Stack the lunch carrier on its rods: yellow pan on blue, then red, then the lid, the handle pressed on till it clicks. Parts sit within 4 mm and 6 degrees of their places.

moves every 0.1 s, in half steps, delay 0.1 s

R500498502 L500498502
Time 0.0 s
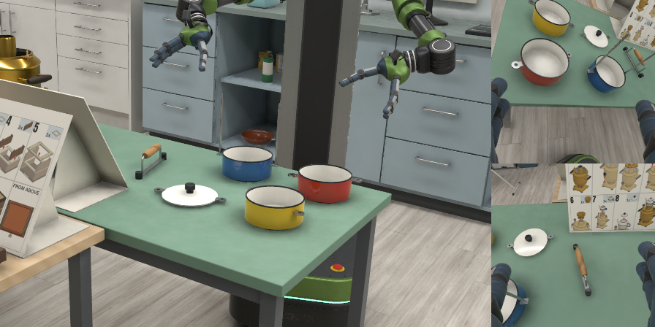C520 R459602731465557426410501543126t500425646i512574647m488574647e521546839 L585614709432559456430465562126t500575645i512426647m488426647e619547797

B503497500
B510490500
B520480500
B530470500
B538462500
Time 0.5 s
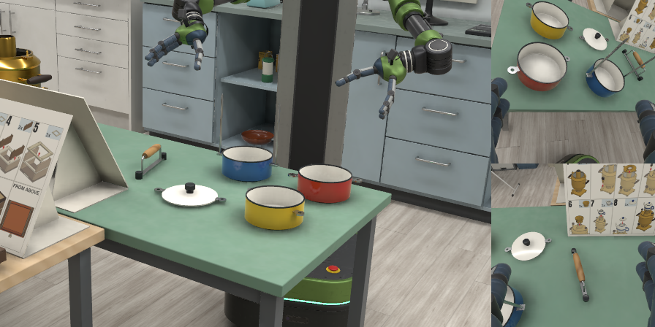C520 R452601726465557426410500543126t500425646i512574647m488574647e513546833 L578614704432558456430464562126t500575645i512426647m488426647e611547791

B544456500
B546454500
B545455500
B540459500
B534465500
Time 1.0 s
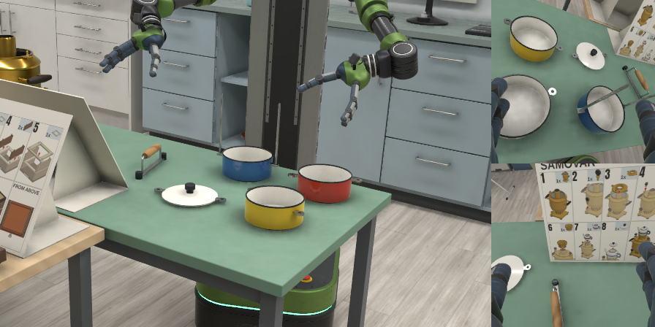C520 R424603706465558426410501543126t500425646i512574647m488574647e487546815 L550614684432559457430465562126t500575645i512426647m488426647e585547773

B527473500
B518483500
hold
hold
hold
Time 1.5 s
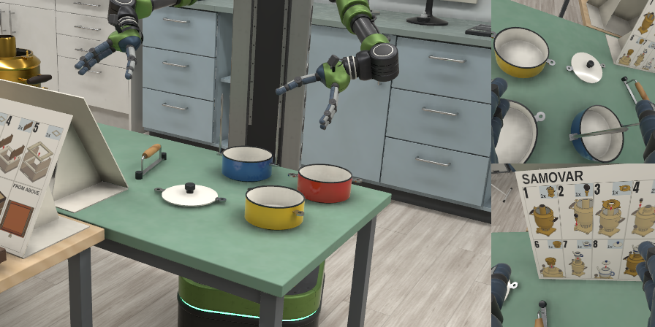C520 R415603700465558426410501543126t500425646i512574647m488574647e478546809 L541614678432559457430465562126t500575645i512426647m488426647e576548767

hold
hold
R494504497
hold
hold
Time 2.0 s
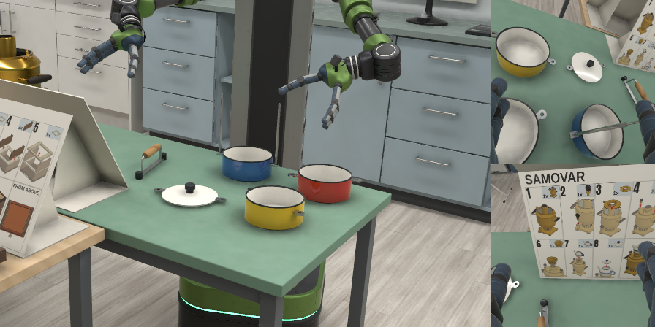C520 R416602700465558426410501543126t500425646i512574647m488574647e478546809 L542614678432559457430465562126t500575645i512426647m488426647e576547767

hold
hold
hold
hold
hold
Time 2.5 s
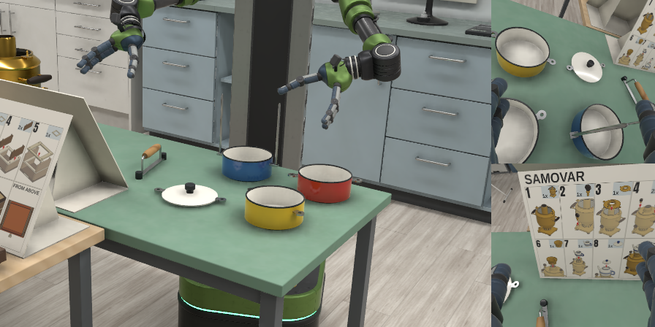C520 R416602701465557426410501543126t500425646i512574647m488574647e478546809 L542614679432559456430465562126t500575645i512426647m488426647e576547767

hold
Lt500502499i500498499m500498499
Lt500510495i500490495m500490495
Lt500520488i500480489m500480489
Lt500524484i500476485m500476485
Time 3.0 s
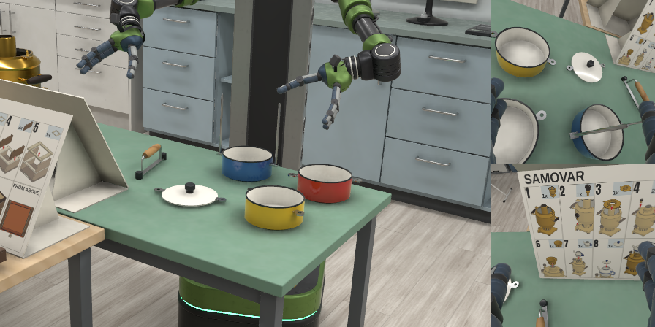C520 R416602701465557426410501543126t500425646i512574647m488574647e478546809 L542614679432559456430465562126t500589638i512412640m488412640e576547767

Lt500518486i500481486m500481486
hold
Lt500504496
hold
hold
R500500502
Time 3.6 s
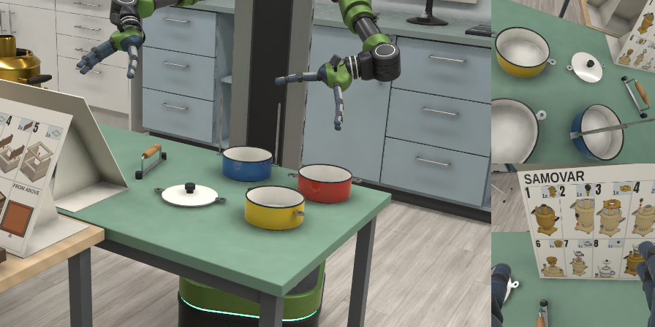C520 R416602701465557426410501543126t500425646i512574647m488574647e478546809 L542614679432559456430465562126t500603627i512399630m488399630e576547767

R500504502e500506500 L500498502e498506504
R500512502e500514500 Le499514508
R500520502e500522500 Le497522512
R500528502e500530500 L500496502e497530514
R500534502e500536500 Le495538516
R500540502e500542500 Le496544518
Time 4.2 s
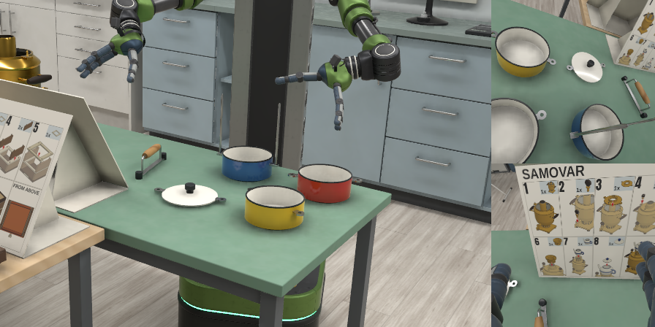C520 R416606701465557426410501543126t500425646i512574647m488574647e478550809 L542614679432559457430465562126t500603627i512399630m488399630e576552769

R500546502e500548500 Le496550520
R500552502e500554500 Le496554520
R500556502e500556500 Le496558520
R500558502e500558500 Le496560518
R500558502e500560500 Le497560516
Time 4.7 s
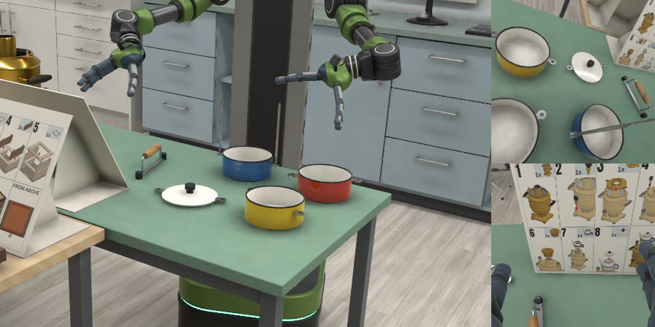C520 R416616701465557426410501543126t500425646i512574647m488574647e477560809 L542614679432559457430465562126t500603627i512399630m488399630e575562773

R500558502e500560500 Le497560514
R500558502e500560500 Le497560512
R500554502e500558500 Le497558510
R500552502e500554500 L500500502e499556508
R500546502e500550500 Le499550506
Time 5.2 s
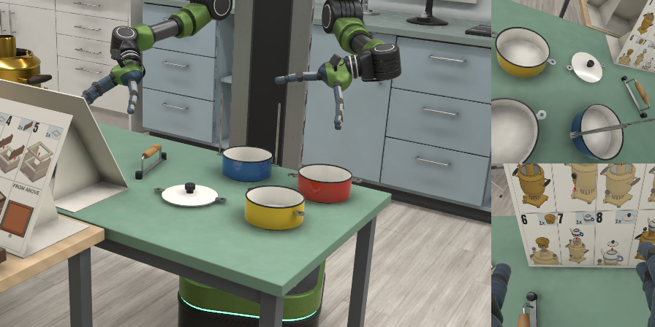C520 R416627701465557426410501543126t500425646i512574647m488574647e477571809 L542614679432559456430465562126t500603627i512399630m488399630e574573775

R500540502e500542500 Le498544504
R500534502e500536500 Le498536504
R500526502e500528500 L500500502
R500520502e500520500
hold
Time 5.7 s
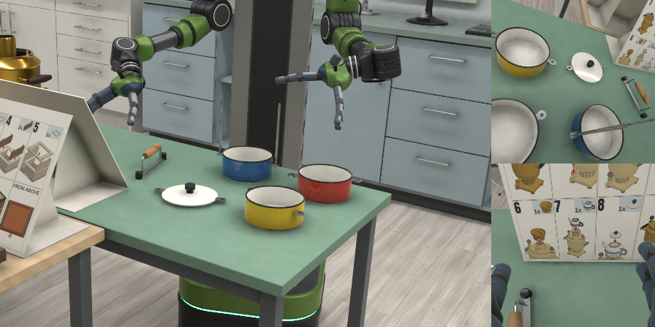C520 R416634701465557426410501543126t500425646i512574647m488574647e478578809 L542614679432559456430465562126t500603627i512399630m488399630e574580776

hold
hold
hold
L492508483501494494500t500495503i500505503m500505503
L484516461505488488500t500494504
L474526434510482479500t500497502i500501501m500501501
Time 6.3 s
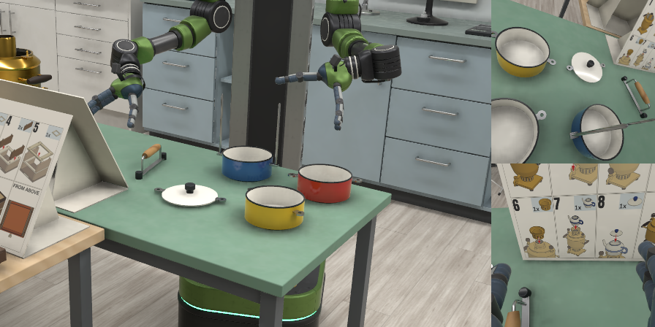C520 R416635701465557426410501543126t500425646i512574647m488574647e478579809 L541615677433560456429465561126t500599629i512402631m488402631e574581775

L466534415514476475500t500495504i500505504m500505504
L461538401515472470500t500499501i500501501m500501501
L458540393515470468500
L458540391515468466500t500501499
L456540392515468466500t500501499i500500499m500500499
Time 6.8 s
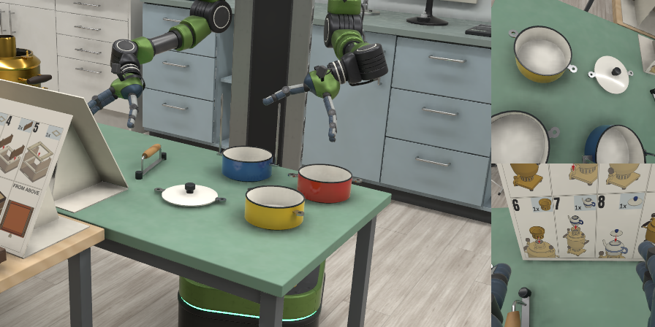C520 R416635701465558426410501543126t500425646i512574647m488574647e478579809 L534623658455576453413475543126t500596632i512405633m488405633e574580763

L456542390515468466500
L456542390515470466500
L458540393515470468500
L461536401513472471500
L468530419512476475500
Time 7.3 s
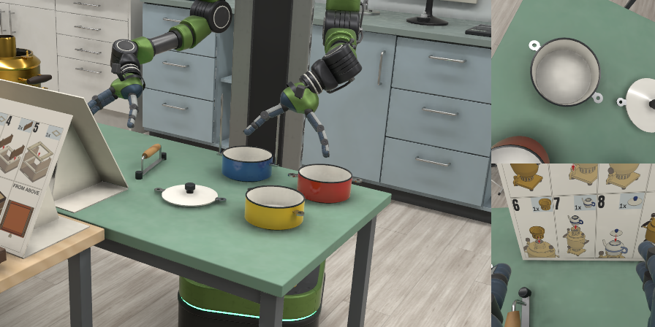C520 R416635701465558426410501543126t500425646i512574647m488574647e478579809 L528631639479587455404490525126t500596632i512406633m488406633e568574743

L476522438508482479500
L485512463
hold
hold
hold
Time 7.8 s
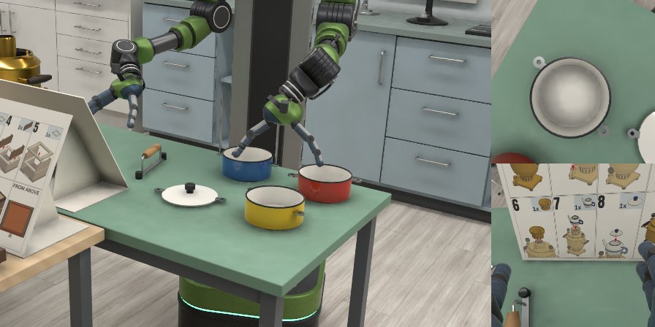C520 R416635701465558426410501543126t500425646i512574647m488574647e478579809 L524635629493591458401500515126t500596632i512406633m488406633e564569733

R502498502
hold
L500502500t500496503i500505503m500505503
L502524500t500489508i500505504m500505504
L502550502i500505504m500505504
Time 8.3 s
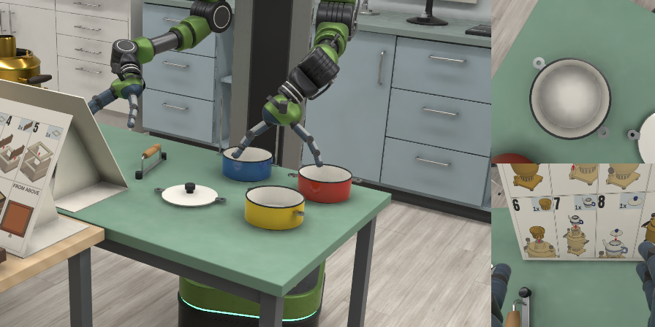C520 R416635701465557426410501543126t500425646i512574647m488574647e478579809 L524636629493591458401500515126t500590636i512409636m488409636e564569732

L502578502i500506504m500506504
L502594502t500498501i500503501m500503501
L502592502t500493504i500507504m500507504
L502582502t500499500i500503502m500503502
L502566502t500494503i500503502m500503502
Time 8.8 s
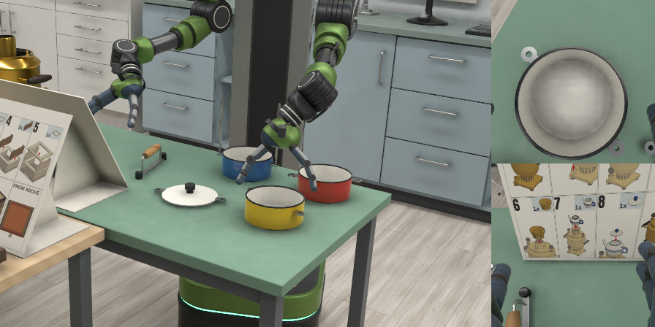C520 R416635701465558426410501543126t500425646i512574647m488574647e478579809 L524652628493591458401500516126t500582641i512416640m488416640e562565726

L500552504t500503499i500500501m500500501
L500532504
L500516504
Lt500501499
hold
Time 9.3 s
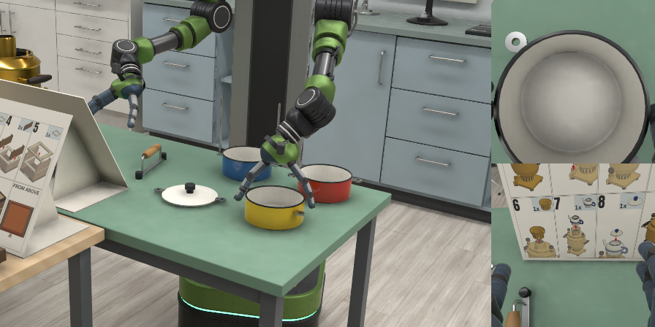C520 R416635701465557426410501543126t500425646i512574647m488574647e478579809 L524659629493590458401500515126t500586640i512416641m488416641e561560720

hold
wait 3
L502496504
hold
hold
L502496504
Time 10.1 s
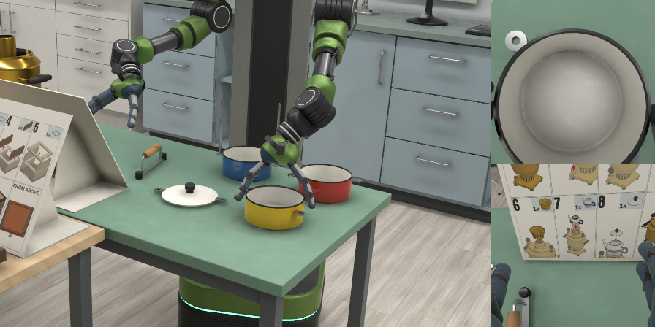C520 R416635701465557426410501543126t500425646i512574647m488574647e478579809 L524659629493591458401500515126t500585639i512416641m488416641e561561720

hold
hold
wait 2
L500498502t500491505i500510505m500510505
Lt500488506i500514506m500514506
Lt500501500i500513505m500513505
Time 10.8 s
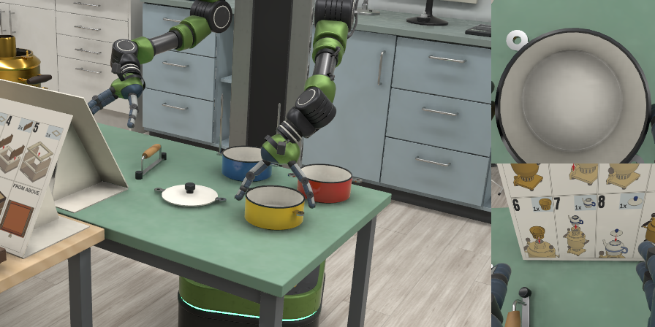C520 R416635701465557426410501543126t500425646i512574647m488574647e478579809 L524658629493591458401500515126t500581642i512422644m488422644e561561721

Lt500496502i500503501m500502501
Lt500481507i500511504m500510504
Lt500464510i500520506m500519506
L500486502t500461509i500525507m500525507
L502462504t500460509i500531508m500530508
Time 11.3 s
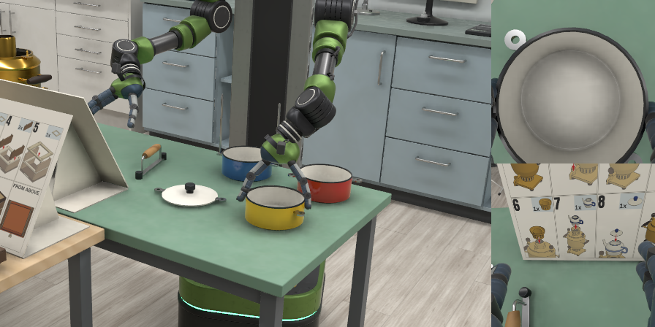C520 R416635701465557426410501543126t500425646i512574647m488574647e478579809 L524658629493591458401499516126t500578643i512424644m488424645e561561721

L501432510500498498500i500532508m500531508
L498404522500494498500i500533508
L496388543500490500500
L492382565500484500500
L490384583500480500500
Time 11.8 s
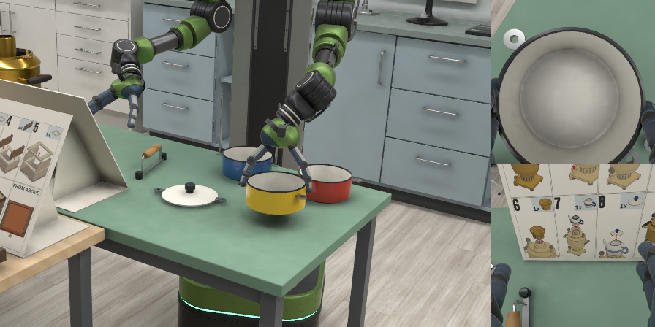C520 R416635701465557426410501543126t500425646i512574647m488574647e478579809 L524645632495591458401500512126t500576644i512424645m488425645e564571737

L488386591498476500500
L489388595498474500500
L489390597498474500500
L487390598500476500500
L487390598500476500500
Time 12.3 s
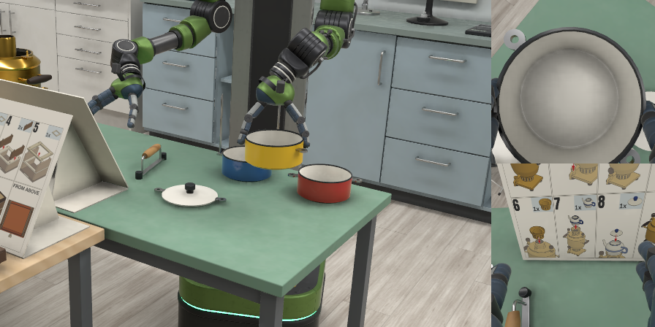C520 R416635701465557426410501543126t500425646i512574647m488574647e478579809 L522624650501590457400500497126t500576644i512425645m488426646e567578757

L487392598500476500500
L485394600500474500500
L485406602500476500500
L486426606500476500500
L487454602500480500500
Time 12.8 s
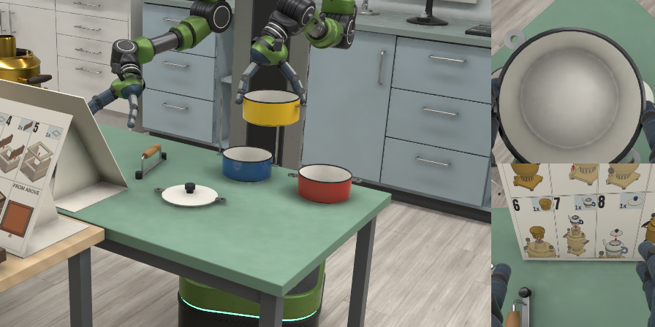C520 R416635701465557426410501543126t500425646i512574647m488574647e478579809 L519604668508591458402500481126t500576644i512425645m488426646e570580769

L488478587500486500500
L492494565500490500500
L495498539
hold
hold
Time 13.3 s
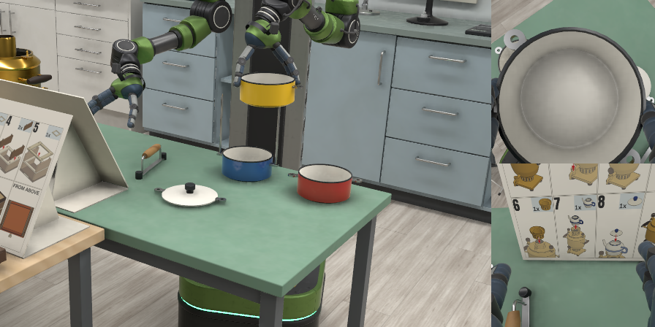C520 R416635701465557426410501543126t500425646i512574647m488574647e478579809 L517601682512591459404500472126t500576644i512425645m488426646e573581776

L500498504
hold
hold
hold
L490498527500502502500
L479498552
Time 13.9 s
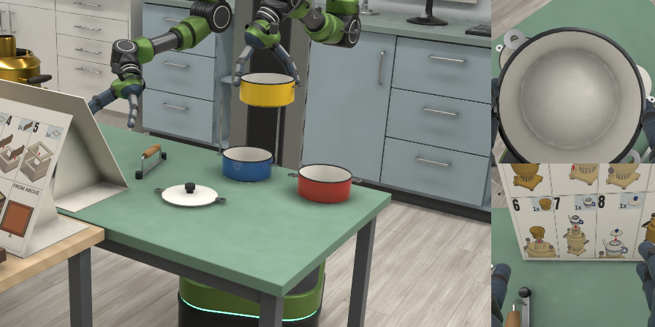C520 R416635701465557426410501543126t500425646i512574647m488574647e478579809 L517601683512591459404500472126t500576644i512425645m488426646e574581777

L467496579500502504500
L460496594498502504500
L462498594498504504500
L467504581
L477520560500502504500
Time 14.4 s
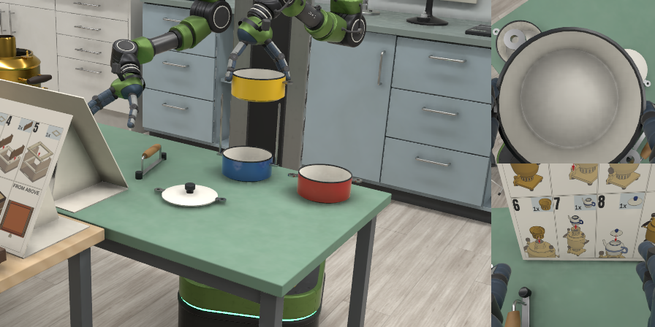C520 R416635701465557426410501543126t500425646i512574647m488574647e478579809 L510601699509591458403498474126t500576644i512425645m488426646e580580783

L484538542
L490552525
L495558514
L499554508
L500548504
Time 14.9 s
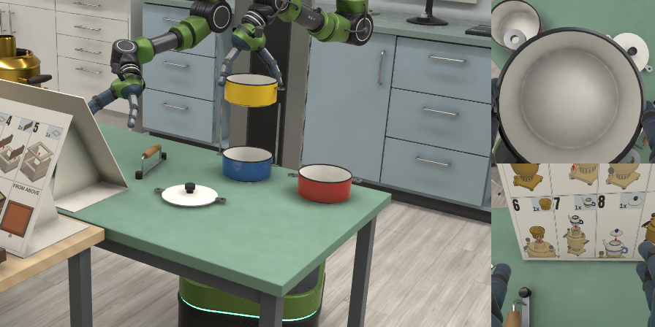C520 R416635701465558426410501543126t500425646i512574647m488574647e478579809 L508609704508591459403497474126t500576644i512425645m488426646e584580786

L502538504
L502530502t500464508i500534508m500529507
L502524502
L500522502
L500534502
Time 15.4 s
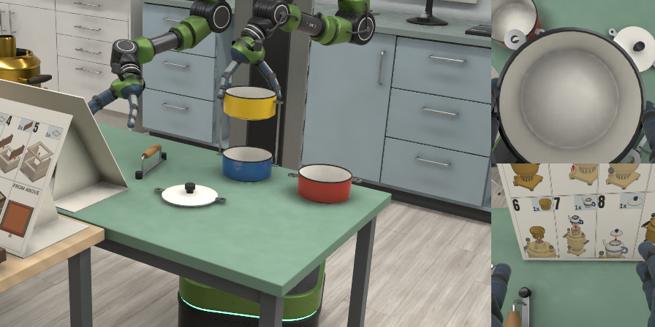C520 R416635701465557426410501543126t500425646i512574647m488574647e478579809 L508616704508591459403497474126t500576644i512425645m488426646e585579787

L500550504
L500568502
L500582502
L502590502
L502592502
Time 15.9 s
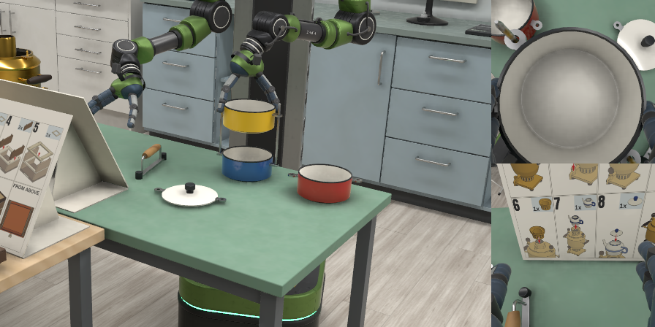C520 R416635701465558426410501543126t500425646i512574647m488574647e478579809 L508628704508591459403497474126t500576644i512425645m488426646e586579787

L502582504
L500568504
L500550504
L500536502
L500522502
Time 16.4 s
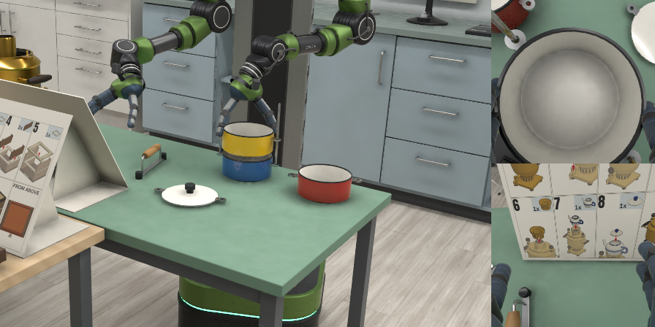C520 R416635701465558426410501543126t500425646i512574647m488574647e478579809 L508642704508591459403497474126t500576644i512425645m488426646e585579787

hold
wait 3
L502500502t500482506i500517506m500514505
L502498502t500499500i500500501m500500501
L502494502t500501500i500499500m500499500
L502490502t500502500i500499500m500499500
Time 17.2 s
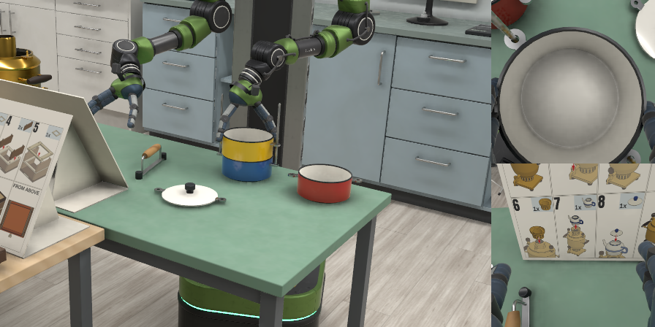C520 R416635701465557426410501543126t500425646i512574647m488574647e478579809 L508644704508591459403497474126t500578643i512422645m488424645e585579786

L500478500t500503500i500498499m500498499
L500462500t500506497i500494496m500493496
L500434502t500510493i500490493m500488492
L502408502t500507494i500492494m500491494
L502386502t500503497m500495497
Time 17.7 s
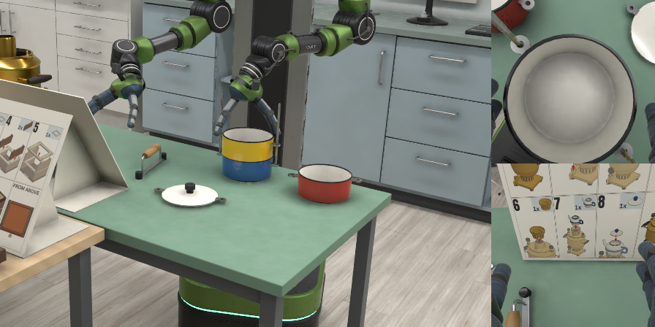C520 R416635701465557426410501543126t500425646i512574647m488574647e478579809 L508638704508591459403497474126t500587639i512416641m488415640e586579787

L502374502i500499499m500499499
L500372502
L500380502
L500398502
L502422502
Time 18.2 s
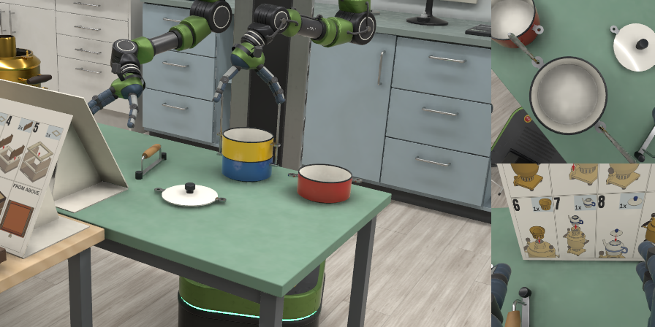C520 R416635701465557426410501543126t500425646i512574647m488574647e478579809 L508613704508591459403497475126t500588637i512413638m488413639e585579786

L502450502
hold
hold
hold
hold
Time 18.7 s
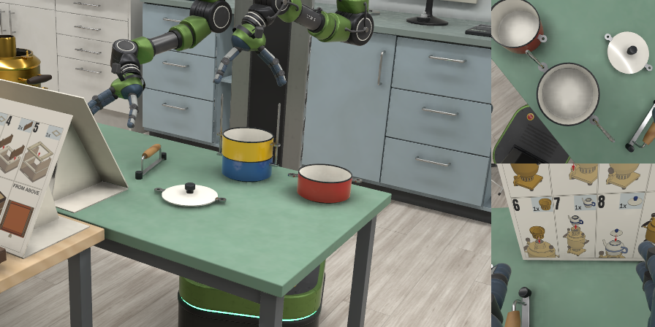C520 R416635701465557426410501543126t500425646i512574647m488574647e478579809 L508607704508591459403497474126t500588637i512413638m488413638e584580785

hold
hold
L500500500
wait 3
L519510488500498500500t500505496i500495496m500495496
L542522474502494500500t500508494i500492494m500492494
L570538457502490500500t500507495
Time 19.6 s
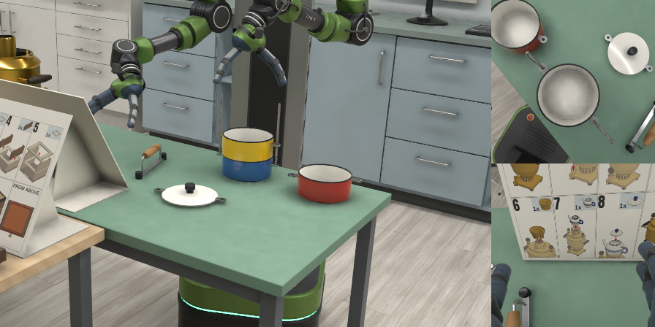C520 R416635701465557426410501543126t500425646i512574647m488574647e478579809 L511609701509591460404497473126t500594633i512408635m488408635e584580786

L591550443504486500500
L603556436504484500500i500497499
L608560432504484500500
L608560430502484500500
L610560432502484500500
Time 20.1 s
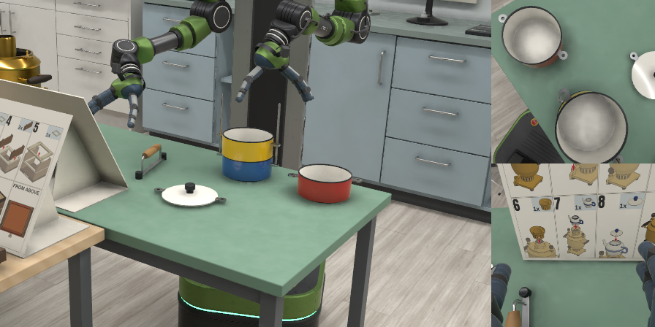C520 R416635701465557426410501543126t500425646i512574647m488574647e478579809 L528619690512592463407498465126t500596632i512404633m488407634e582579790

L610560430502482500500
L610560432504482498500
L606558432504484498500
L599554439504486498500
L584544448502488500500
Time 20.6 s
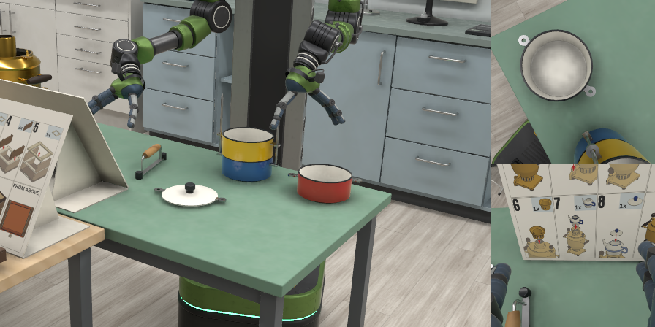C520 R416635701465557426410501543126t500425646i512574647m488574647e478579809 L549630677516593467411499455126t500596632i512404633m488407634e576580787

L565534460502490500500
L542522476
L523510488
L510504497
hold
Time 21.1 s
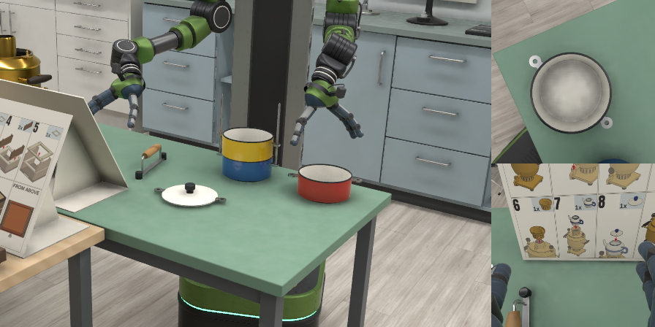C520 R416635701465557426410501543126t500425646i512574647m488574647e478579809 L557635672517594469413500451126t500596632i512404633m488407634e575580783

hold
hold
L500522502t500491506i500508504m500506504
L500548502t500489508i500511507
L500578502t500495504i500510507
L500594502t500496503i500505504m500504503
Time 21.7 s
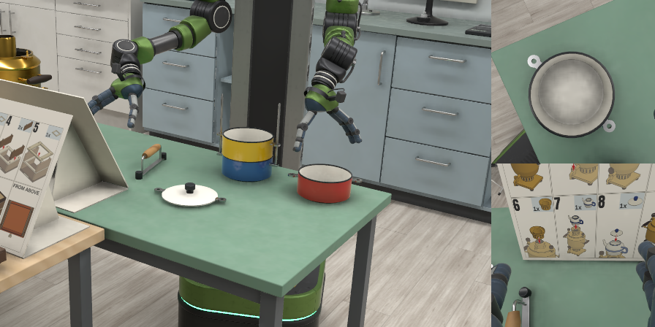C520 R416635701465557426410501543126t500425646i512574647m488574647e478579809 L557641672517593469413500451126t500587638i512413639m488412637e575580783

L500594502i500503502m500504503
L502584504t500499501i500502501m500499500
L500568502t500494503i500506502m500503501
L500552502t500499501i500501500m500502501
L500534502
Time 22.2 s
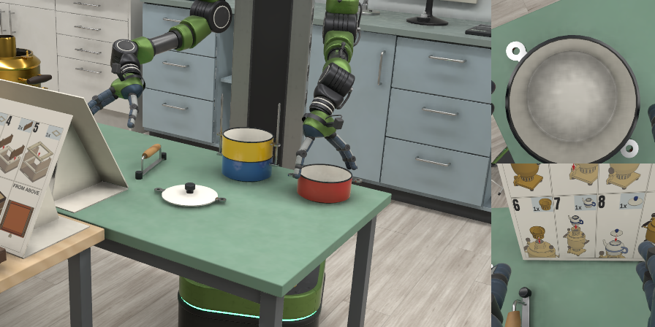C520 R416635701465558426410501543126t500425646i512574647m488574647e478579809 L557656671517594469413500451126t500583640i512419642m488416640e574581780

Li500497499
hold
hold
hold
Lt500494504i500504503m500502502
Lt500486506i500512506m500510506
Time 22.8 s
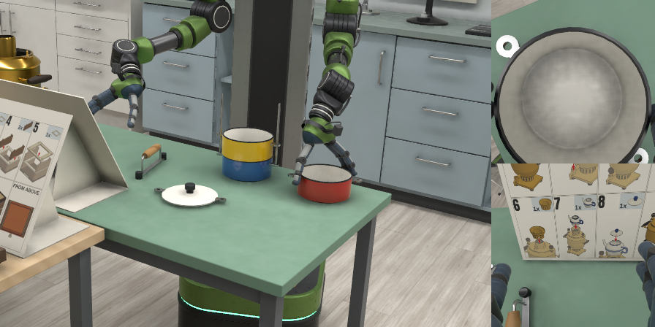C520 R416635701465557426410501543126t500425646i512574647m488574647e478579809 L557659672517593469413500451126t500585640i512416641m488416640e574581779

Lt500498501i500513506m500510506
Lt500499500i500501500m500499500
Lt500486505i500508503m500507502
Lt500469509i500517505m500517505
L500494502t500459509i500527508m500527508
L500474502i500529508m500525507
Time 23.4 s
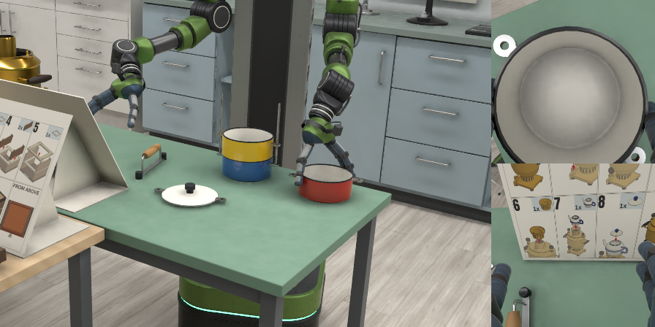C520 R416635701465557426410501543126t500425646i512574647m488574647e478579809 L557658671517593469413500451126t500576644i512422643m488423643e574581779

L500446502
L498412502i500530508
L494386505500502498500
L489368509
L485360511500504500500
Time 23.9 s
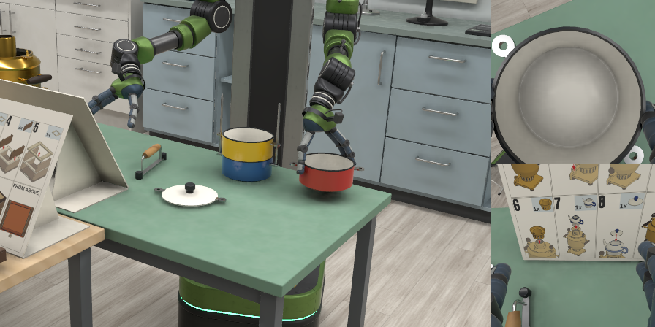C520 R416635701465557426410501543126t500425646i512574647m488574647e478579809 L557646672517593469413500451126t500575644i512422643m488423643e575580783

L481356514500506500500
L481356516500508500500
L478356518500508500500
L472358521500510500500
L457368532500514500500
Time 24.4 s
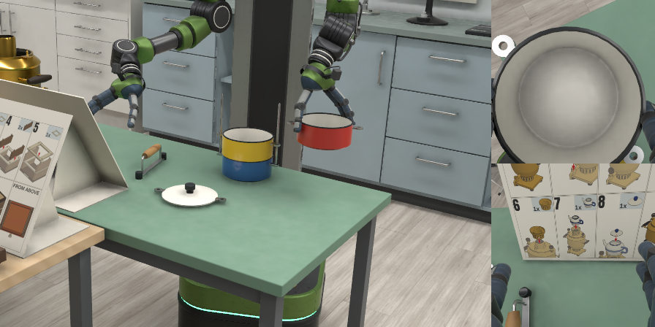C520 R416635701465557426410501543126t500425646i512574647m488574647e478579809 L553619674516593468411500455126t500575644i512422643m488423643e575580784

L438384544500520500500
L415412558500526500500
L402438565500528500500
L394464570500526500500
L392484570500524500500
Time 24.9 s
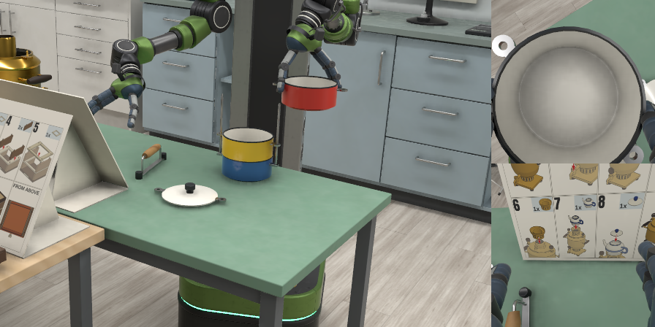C520 R416635701465557426410501543126t500425646i512574647m488574647e478579809 L539600683512593466405500468126t500575644i512422643m488423643e577580784

L394498570500518500500
L396508570502516502500
L400510567500512502500
L404512565500512502500
L417510558500510502500
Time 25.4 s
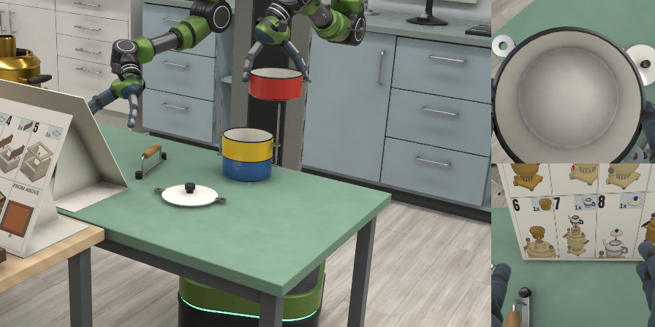C520 R416635701465558426410501543126t500425646i512574647m488574647e478579809 L519601696508593465402500479126t500575644i512422643m488423643e579580784

L434508546t500465507i500531508
L457504532
hold
L493498509500502500500
L498498504
